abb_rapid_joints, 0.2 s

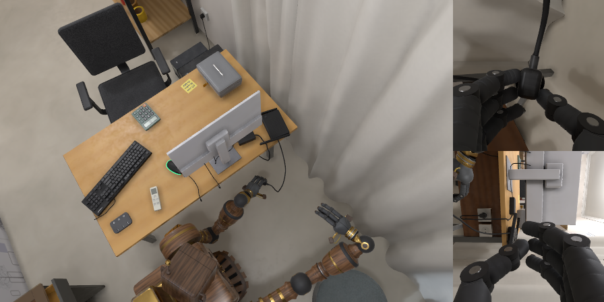R joints 81 6 34 97 -107 -69, 700 -73 873, -21 98 -2, -8 1 100, 0, tips 0 -8 144, 23 2 146, 0 6 147, -23 2 146. L joints 15 -3 124 -15 -89 19, 612 280 539, 74 22 -64, -55 -34 -76, 19, tips 0 18 144, 23 -17 147, 0 -19 147, -23 -12 144. Torso joints 278. Camera 307 -182 2428, 13 37 -92, 81 -57 -12
T_ROB_R: MoveAbsJ [80.9,5.6,33.6,97.1,-106.5,-69.1], vmax, fine, tool0;
T_ROB_R: g_MoveTo 0.0;
T_ROB_R: Set_thumb [0.0,-8.2,144.3];
T_ROB_R: Set_index [23.0,2.3,145.5];
T_ROB_R: Set_middle [0.0,6.2,147.2];
T_ROB_R: Set_ring [-23.0,2.4,145.6];
T_ROB_L: MoveAbsJ [14.7,-2.6,124.0,-15.0,-89.1,19.3], vmax, fine, tool0;
T_ROB_L: g_MoveTo 18.9;
T_ROB_L: Set_thumb [0.0,17.6,143.8];
T_ROB_L: Set_index [23.0,-16.9,146.6];
T_ROB_L: Set_middle [0.0,-19.0,146.6];
T_ROB_L: Set_ring [-23.0,-12.2,144.3];
Set_torso [278.1];

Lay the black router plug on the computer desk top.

T_ROB_R: MoveAbsJ [80.8,5.6,34.1,97.2,-106.5,-68.9], vmax, fine, tool0;
T_ROB_R: g_MoveTo 0.1;
T_ROB_R: Set_thumb [0.0,-6.3,142.8];
T_ROB_R: Set_index [23.0,1.9,145.5];
T_ROB_R: Set_middle [0.0,2.0,146.0];
T_ROB_R: Set_ring [-23.0,1.9,145.5];
T_ROB_L: MoveAbsJ [16.1,-3.7,129.0,-16.6,-93.0,8.2], vmax, fine, tool0;
T_ROB_L: g_MoveTo 4.4;
T_ROB_L: Set_thumb [0.0,6.7,139.7];
T_ROB_L: Set_index [23.0,-7.7,143.5];
T_ROB_L: Set_middle [0.0,-8.9,143.4];
T_ROB_L: Set_ring [-23.0,-12.5,144.3];
